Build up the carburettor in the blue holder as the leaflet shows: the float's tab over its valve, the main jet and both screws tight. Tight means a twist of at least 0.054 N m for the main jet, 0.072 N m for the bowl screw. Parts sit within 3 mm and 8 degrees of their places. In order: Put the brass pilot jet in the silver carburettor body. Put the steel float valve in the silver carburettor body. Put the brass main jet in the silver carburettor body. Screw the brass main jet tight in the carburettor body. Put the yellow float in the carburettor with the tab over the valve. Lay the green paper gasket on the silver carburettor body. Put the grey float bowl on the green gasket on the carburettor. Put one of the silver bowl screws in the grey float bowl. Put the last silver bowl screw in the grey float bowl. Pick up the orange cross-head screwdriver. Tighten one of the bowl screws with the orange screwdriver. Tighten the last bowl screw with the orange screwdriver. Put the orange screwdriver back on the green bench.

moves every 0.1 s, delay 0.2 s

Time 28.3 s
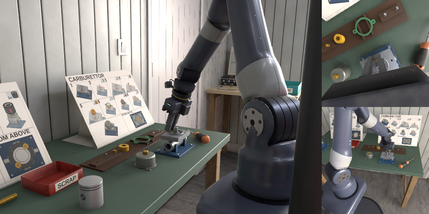C512 R509581506473594520562500579012e550462444

hold
R501496500500500500506
R500491499
R495482496500501500500
R488475493500502500500
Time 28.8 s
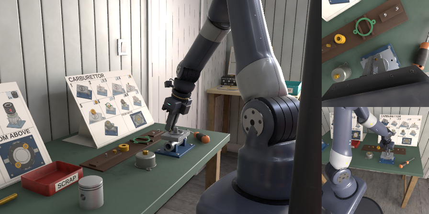C512 R509580506473594520562501579017e550461444

R476478485500505500500
R464486478500507501500
R458495475500508501500
R457501475500508501500
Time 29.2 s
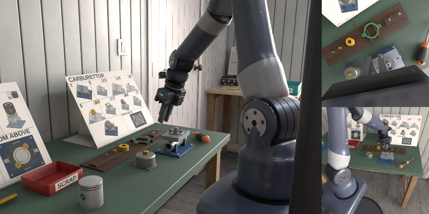C512 R501571502475594522566500575017e550459437

R458506475500509501500
R459510476499510501500
R459513476499510501500
R460516476499509501500
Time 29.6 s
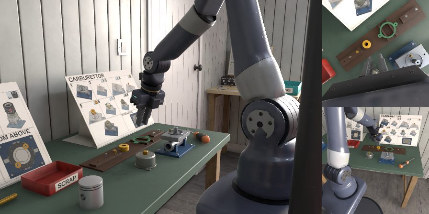C512 R482572491477594526575500566017e543459433

R461518476499508500500
R462519477499507499500
R469519481499506499500
R477518486499504500500
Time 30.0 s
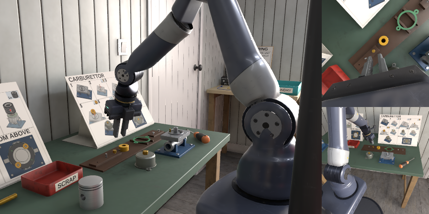C512 R464580480481594528583500555017e530464433

R488513493
R497508498
R501503500
hold
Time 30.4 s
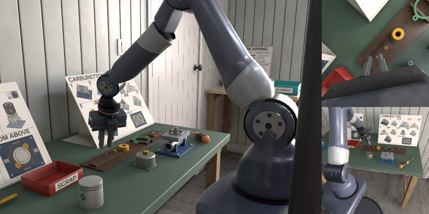C512 R455587476484595528586500551017e519470433

hold
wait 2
R502499501
hold
hold
